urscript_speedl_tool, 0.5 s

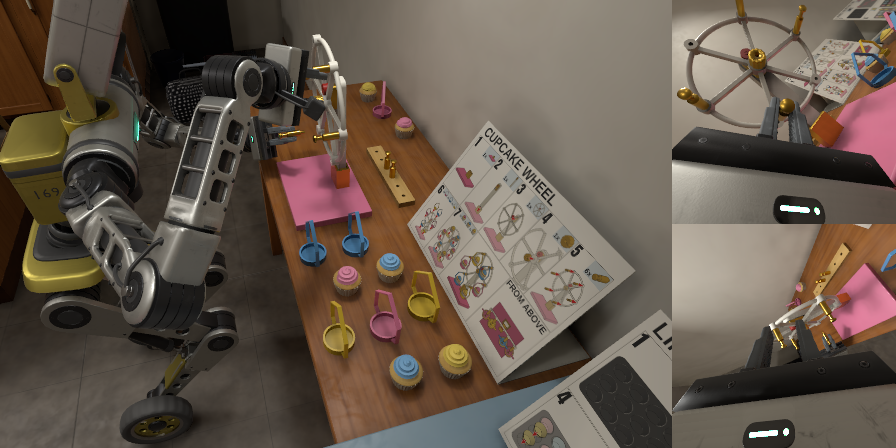R -33 370 706, 49 45 75, -17 89 -42, 32. L -115 622 959, 81 -38 -44, 14 86 -49, 14. Base. Camera 768, 0 70 72, 100 0 0

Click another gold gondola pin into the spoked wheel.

speedl(in_tool([0.000, 0.000, 0.000, 0.00, 0.00, 0.00]), a=5) # right
rq_move(180) # right
speedl(in_tool([-0.020, 0.001, 0.018, 0.01, 0.00, 0.02]), a=5) # left
rq_move(255) # left
set_base([0.000, 0.000, 0.000])
